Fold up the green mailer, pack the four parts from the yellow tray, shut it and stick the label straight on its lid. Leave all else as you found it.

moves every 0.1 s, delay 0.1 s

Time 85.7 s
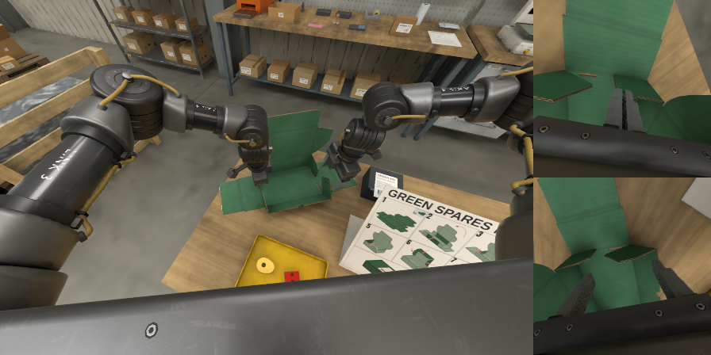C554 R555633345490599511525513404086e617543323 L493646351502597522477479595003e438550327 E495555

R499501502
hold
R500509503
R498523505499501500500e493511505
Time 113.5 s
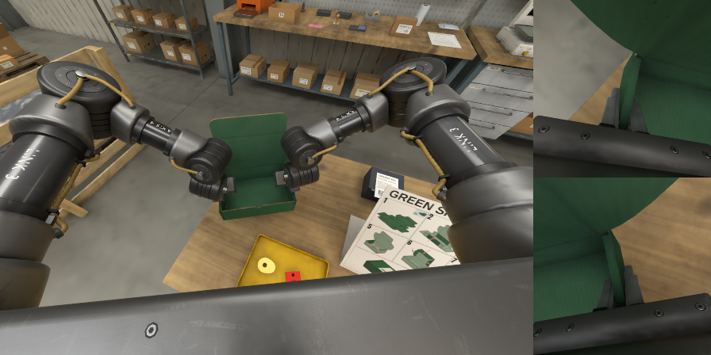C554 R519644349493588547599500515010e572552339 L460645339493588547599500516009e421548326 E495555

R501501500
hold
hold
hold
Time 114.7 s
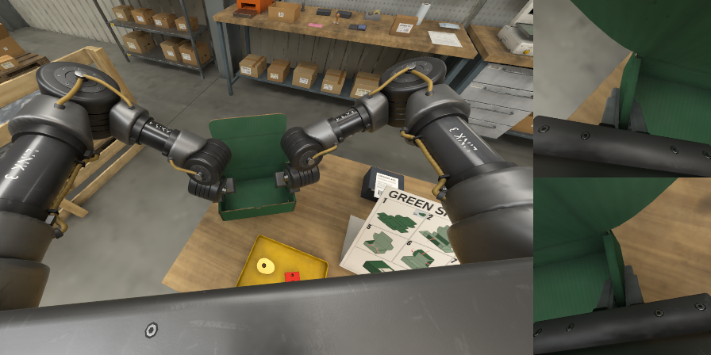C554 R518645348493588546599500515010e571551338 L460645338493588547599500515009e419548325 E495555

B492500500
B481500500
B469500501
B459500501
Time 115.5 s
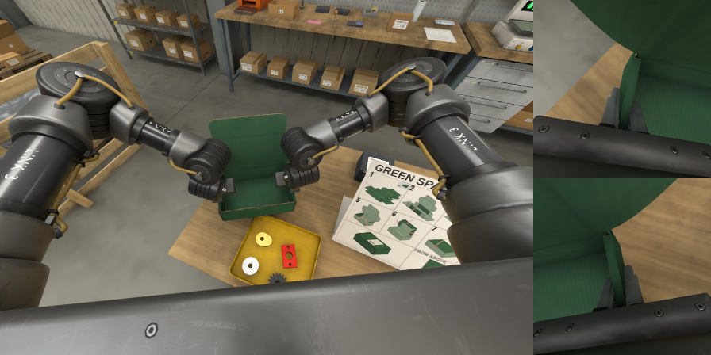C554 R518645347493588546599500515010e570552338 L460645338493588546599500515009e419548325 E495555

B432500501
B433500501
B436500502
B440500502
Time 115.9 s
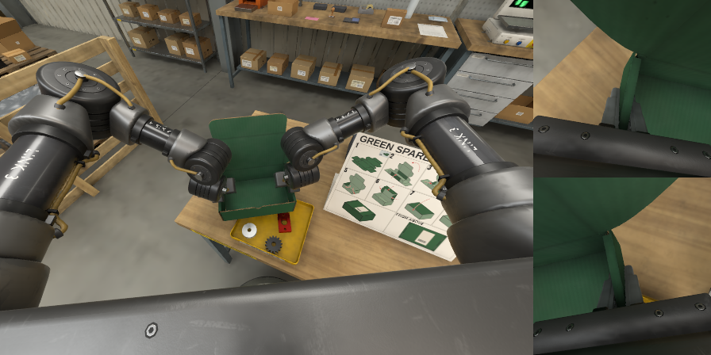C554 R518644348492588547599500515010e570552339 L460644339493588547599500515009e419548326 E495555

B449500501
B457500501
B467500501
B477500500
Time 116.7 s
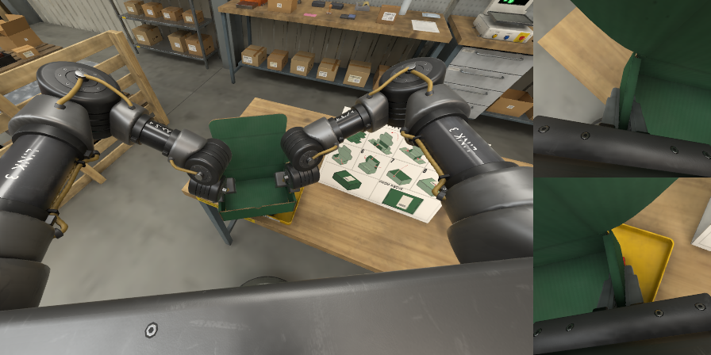C554 R518644348493588547599500515010e570552339 L460644339493588547599500515009e419548326 E495555

B500500460
R504499498 L503498498 B500500449
B499500439
B499500431
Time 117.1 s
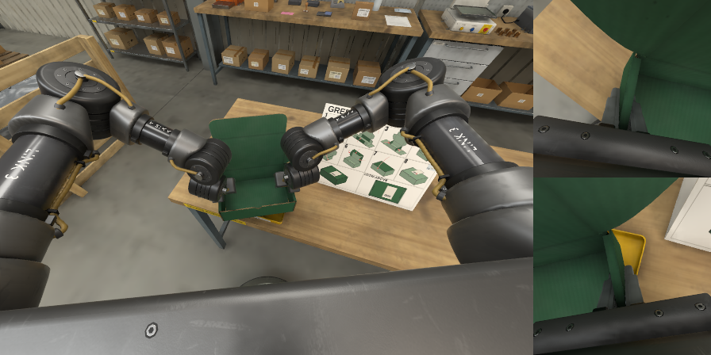C554 R518645348493588546599500515010e571552338 L460645339493588547599500515009e419548325 E495555

B499500427
B499500424
B499500423
B499500423
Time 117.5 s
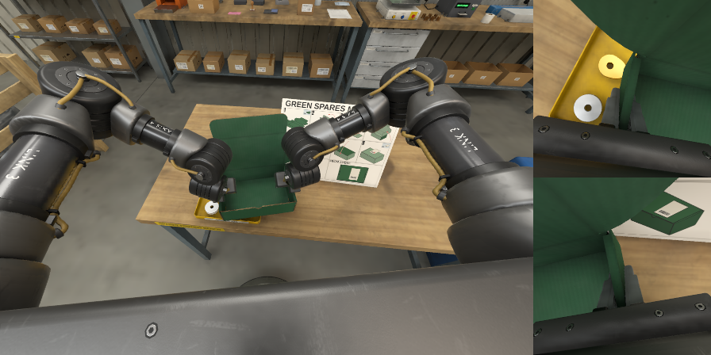C554 R518645347492588546599500515010e571552338 L460645338493588546599500515009e420548325 E495555

B499500427
L500500500 B499500433
B499500442
B499500452
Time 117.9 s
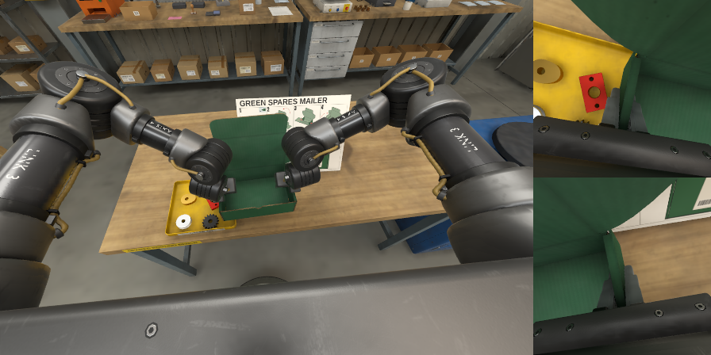C554 R518645347492588546599501515010e571552338 L460645338493588547599500515009e419548325 E495555

L498499499 B500500462
R499499500 B500500475
L498500500 B500500487
R498500501
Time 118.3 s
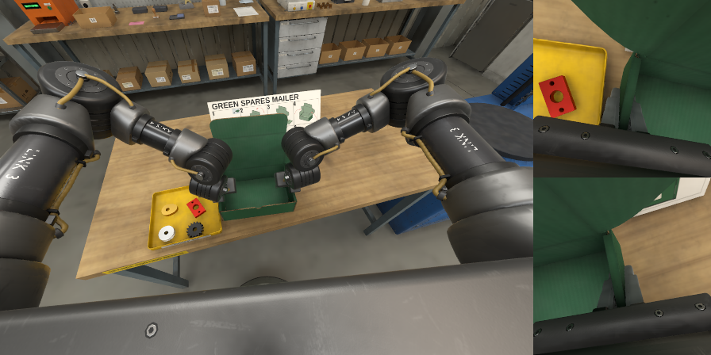C554 R518645348492588546599501515010e571552338 L460644338492588547599500515009e419548325 E495555

L498500499
hold
hold
hold
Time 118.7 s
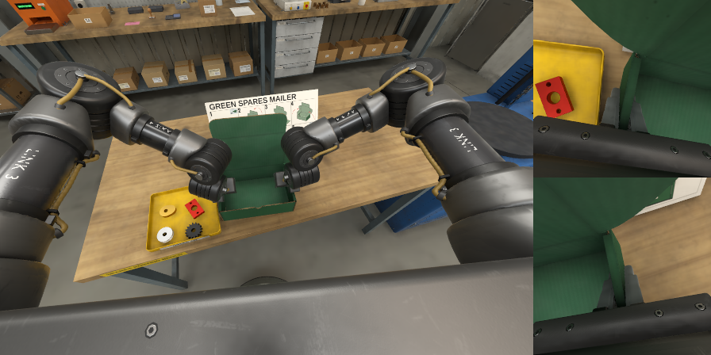C554 R518645348492588546599500516010e571552338 L460645338493588547599500516009e419548325 E495555

R511504511500500500500 L511504510e511499502
R519510520 L519510519e517503503
R517521518 L518520517
R509528509500500500500 L509527508
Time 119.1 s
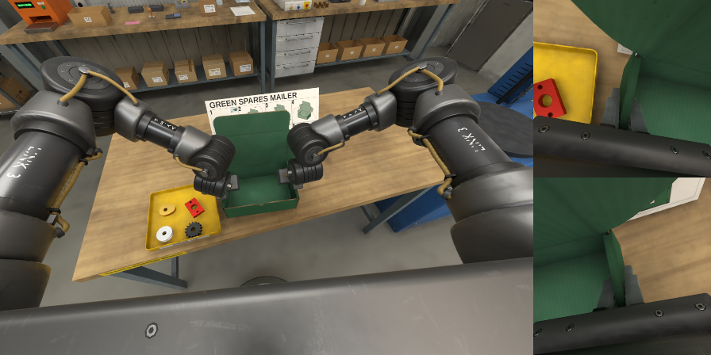C554 R522644352492588546599500516010e578552338 L464645342493588546599500516009e423547326 E495555

R502527501 L501527501
R498519499 L498520499
R498514499 L498514498
R501513500501500500510 L500513499501499500504
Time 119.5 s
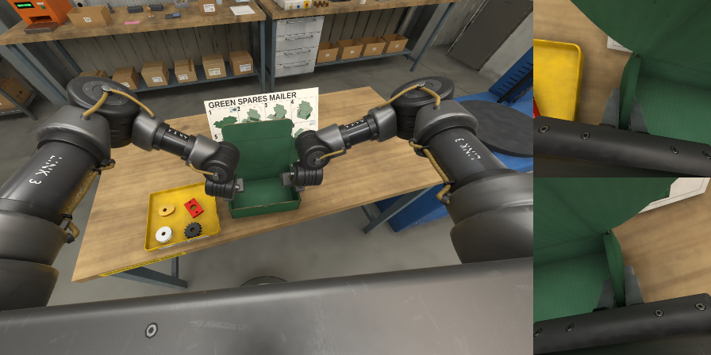C554 R524654354492588546599500516010e580560336 L465655344493588546599500516009e424555325 E495555

R501514502503500501504 L501513502503499501500
R501515504504500501500 L500514503505499501500
R501516504505500500500 L500514504
L500515504
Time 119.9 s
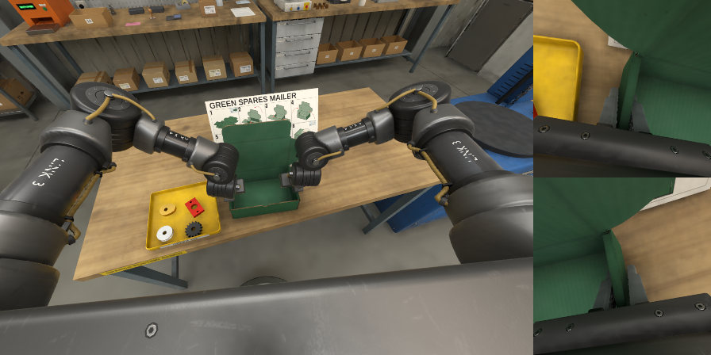C554 R523656355492589545599500516014e580561338 L466656346493589546599500516013e423557327 E495555

R502516504
L500515505
R501516505506500501500
L499514505
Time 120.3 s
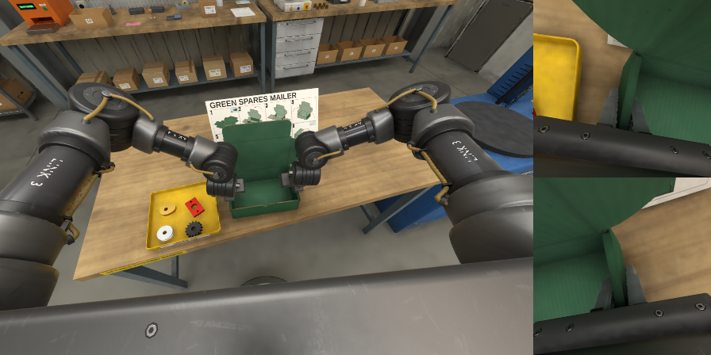C554 R523656355493589544599500516014e581561338 L466656346494589544599499516013e423557327 E495555

hold
hold
R501509505508500501518 L499508505507499502519
R501503505 L499502505
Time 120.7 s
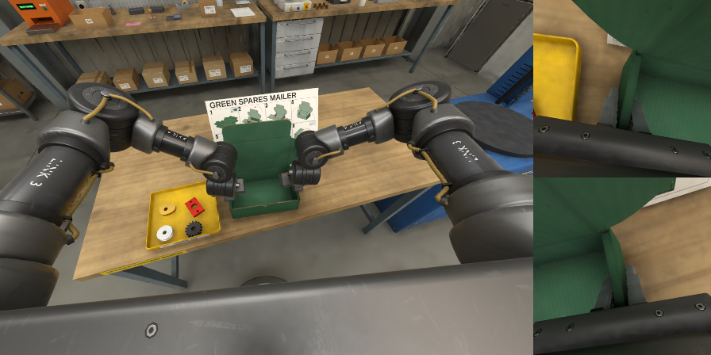C554 R523656355493590544599500516014e581561338 L466656346494590544599499515013e422557327 E495555

R501500505 L498498505
R500493505506500501513 L499492505506499502513
R500471504e498477503 L499470504505499502500
R500448502503501501504e499458504 L499447501503499501506
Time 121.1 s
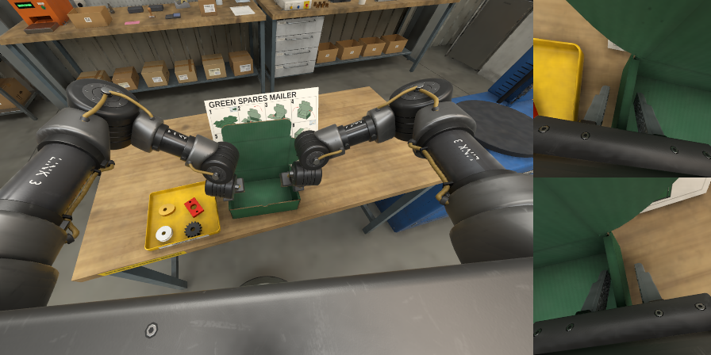C554 R523653355492588547599500516038e580560337 L465653345493588547599500516037e423555326 E495555

R505439500500506503500e507451500 L492440496499496499500e499441497
R512447498495512506503e517457496 L483452489494492497508e487444493
R518464499491518509500 L469477482488486495500e468467490
R520475501488522511503 L459497479483481492508e448488487
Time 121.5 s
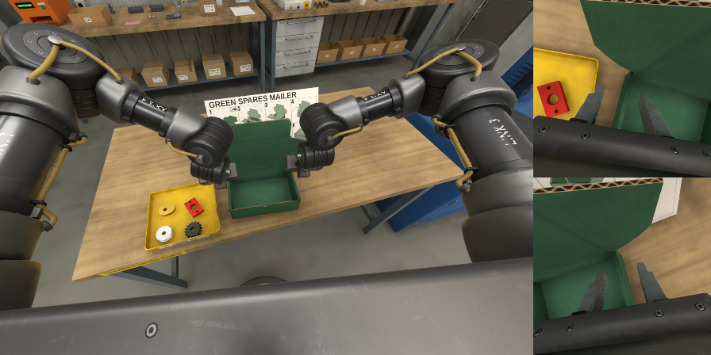C554 R526632355492589545600506506045e583544337 L461633343491590544597498523051e422536325 E495555

R522483502487524512500 L453511476480478491500
R521483501487524512503 L452512475480477490508
R521482499487524512500 L453514473480477491500
R521482498487524512503 L458518474482479491500
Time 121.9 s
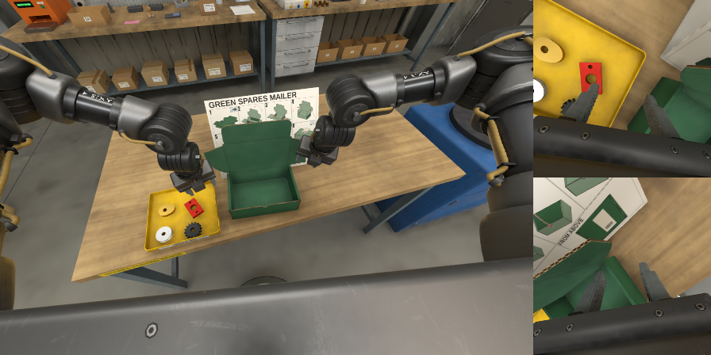C554 R535624355489594532594520471051e597537331 L443636333494598516585496552067e399534318 E495555

R522482500486524512500 L471530482487486494500
R522483501486524512503 L485539491493493497500
R522484501486524512500 L495531497
R522483501487524512503 L499514500499499500500
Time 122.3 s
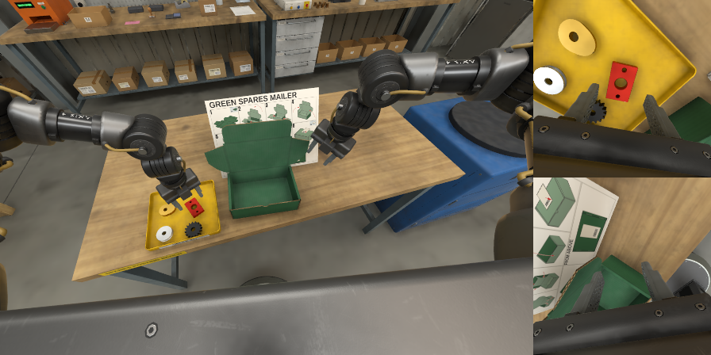C554 R543617355482597519574526438057e611536326 L433648327500600500575500566067e384544312 E495555

R521482500487524512500
R519482500488522511500e523497482
R512488500492514507500 Le502497501
R505495501497506503500
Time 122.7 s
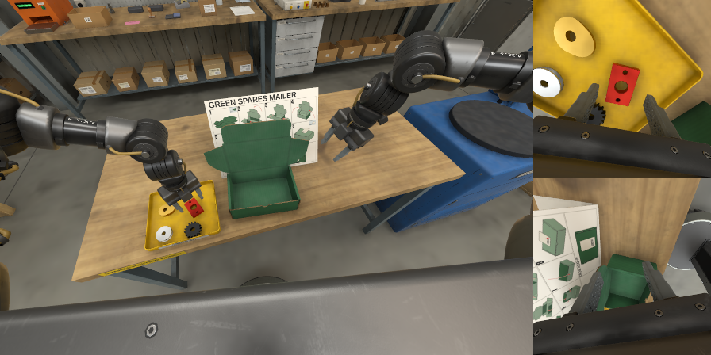C554 R551610355471595510547523415060e621535318 L432649327500600500575500566067e384546312 E495555

hold
R499501500
L500500499
hold
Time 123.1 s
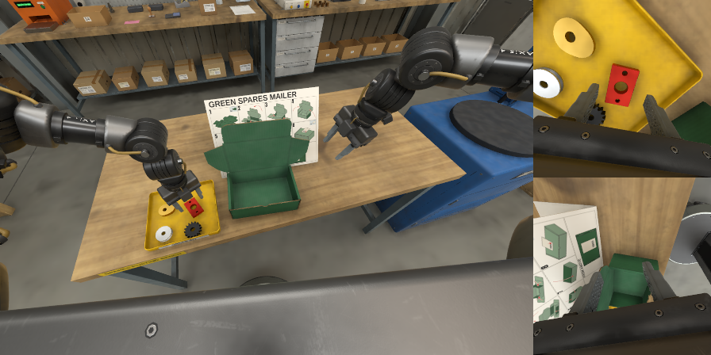C554 R552609355470595509545522413060e624534316 L433649327500600500575500566067e384545312 E495555

hold
R500500500 L500500499
hold
R500499499
hold
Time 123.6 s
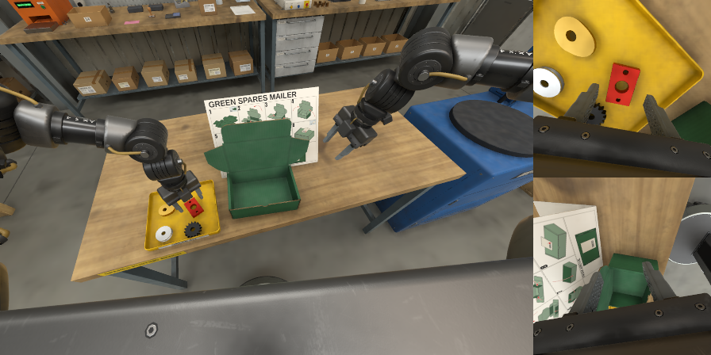C554 R552609355470595509545522413060e623534316 L433649326500600500575500566067e384545312 E495555

hold
hold
L500509500500500500489
L500518499
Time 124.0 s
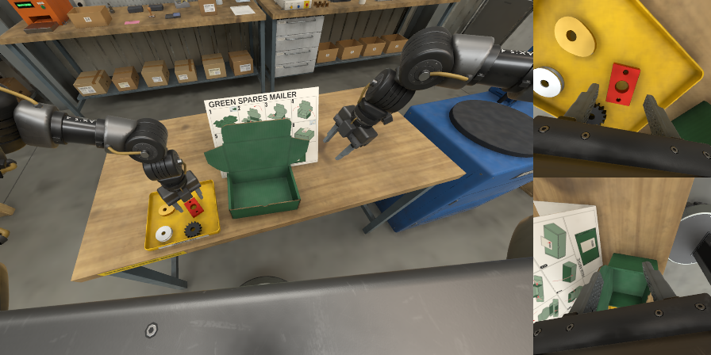C554 R552609355470595509545523413060e623534316 L433649326500600500575500566067e384545312 E495555

L500523499
L500521500
L501513500
L500505500
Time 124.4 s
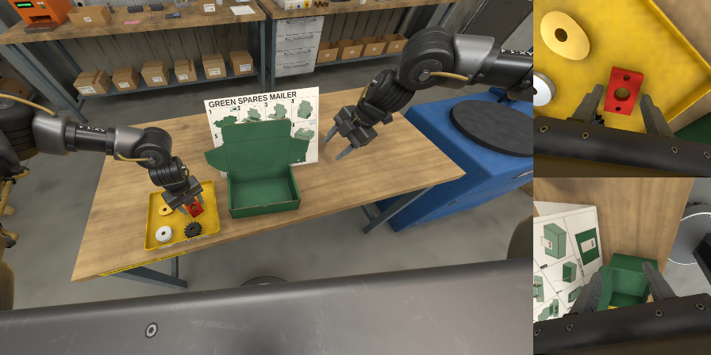C554 R552609355470595509545523413060e624534316 L433657326500600500575500566056e385551312 E495555

R500500500
L500500499500500500474
hold
hold
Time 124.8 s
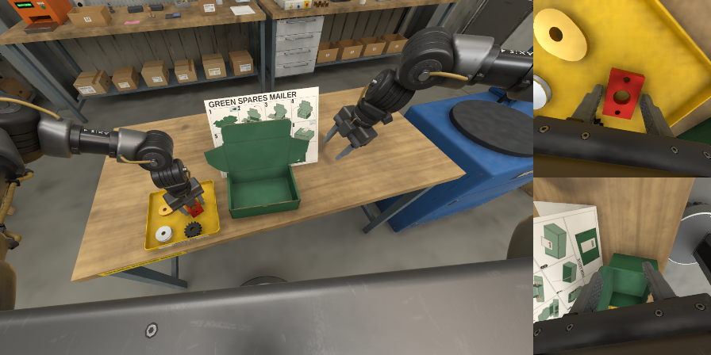C554 R552609355470595509545523413060e623534316 L433658326500600500575500566056e385552313 E495555

hold
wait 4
L499500501
hold
hold
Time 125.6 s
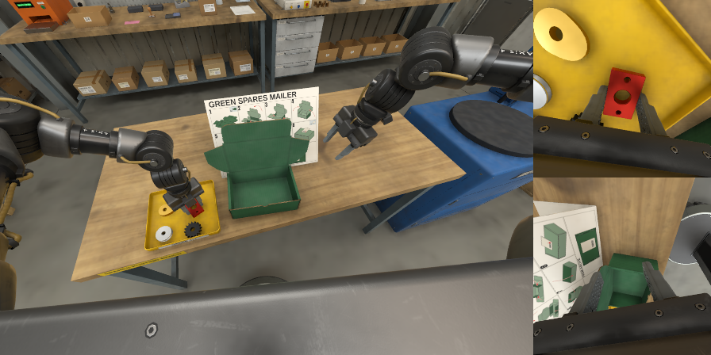C554 R552609355470595509545523413060e623534316 L433658326500600500575500566043e385552313 E495555

L500500500
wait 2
L501473500
L503447500500498500500e496459497
L511441502501490500500e504454500
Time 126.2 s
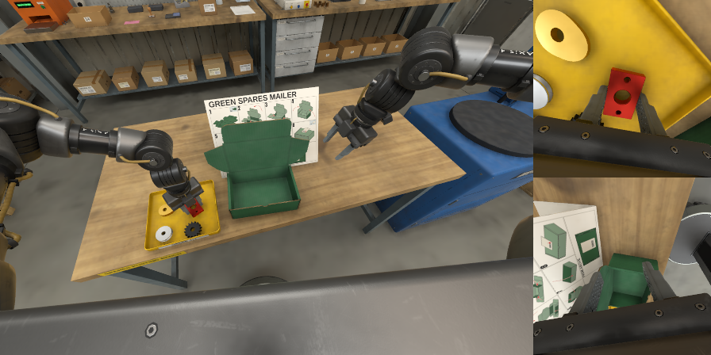C554 R552609355470595509545522413060e624534316 L433655326500600500575500566043e385550312 E495555

L521456503500481500500e513469505
L529474505500474500500e523486511
L533486508499471500500e528494514
L533494508499470500500
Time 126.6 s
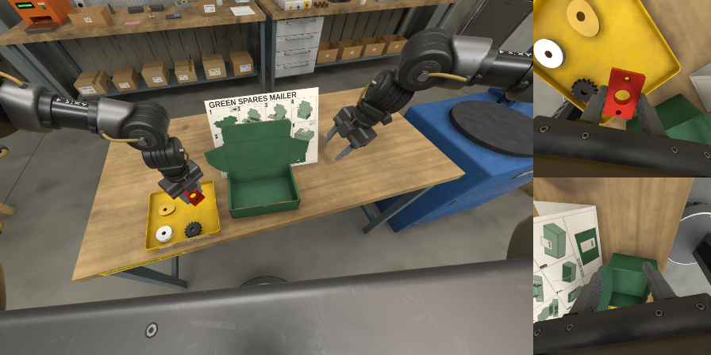C554 R552609355470595510545523413060e623535317 L440637328500600501558499581043e389538314 E495555

L534495507500470500500
L533494506501470500500
L534495506501470499500
L533495507500469499500
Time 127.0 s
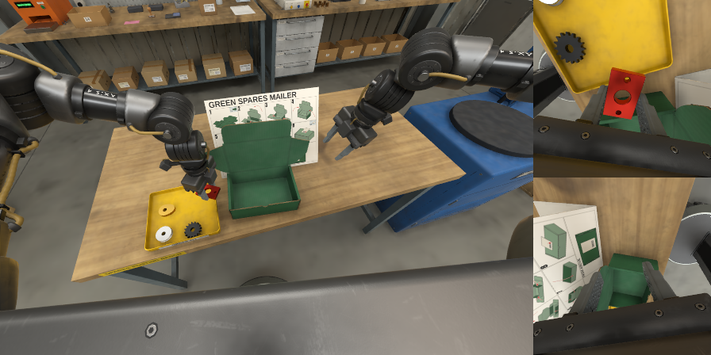C554 R552609355470595509545522413060e623535316 L453635331500600500520500598043e400538319 E495555

L533495507500469500500
L533494507500470500500e531499508
L533495507500470500500e532497507
L533494507500470499500e533490505
